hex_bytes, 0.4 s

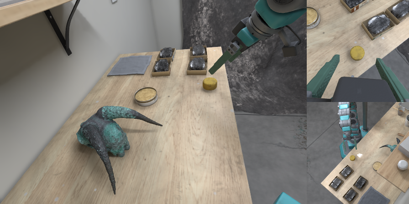R 167 267 455, -35 82 46, 80 0 60, 80. Camera 1172, -11 64 76, 98 17 0

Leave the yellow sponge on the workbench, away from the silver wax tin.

done
